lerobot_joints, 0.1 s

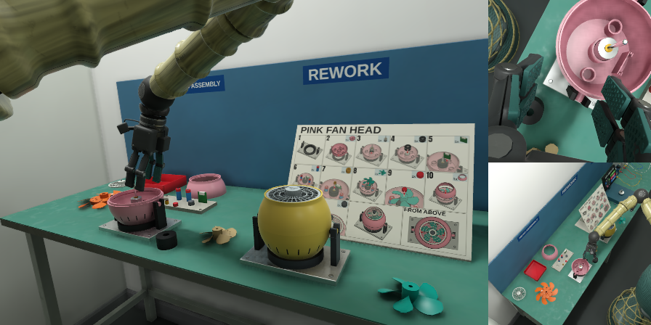R joints 113 28 63 113 114 53 -33, 626 63 163, -8 31 -95, 97 26 0, 66. Torso joints 626. Base. Camera 84 -605 366, 82 53 -21, 53 -85 -7
{"j1.pos": 113.3, "j2.pos": 28.4, "j3.pos": 63.5, "j4.pos": 113.2, "j5.pos": 114.4, "j6.pos": 52.9, "j7.pos": -32.7, "grip.pos": 59, "t1.pos": 626.4, "forward.pos": 0.0, "left.pos": 0.0, "turn_left.pos": 0.0}

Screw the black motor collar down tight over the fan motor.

{"j1.pos": 113.8, "j2.pos": 28.5, "j3.pos": 62.9, "j4.pos": 113.8, "j5.pos": 113.5, "j6.pos": 57.6, "j7.pos": -40.2, "grip.pos": 59, "t1.pos": 626.5, "forward.pos": 0.0, "left.pos": 0.0, "turn_left.pos": 0.0}
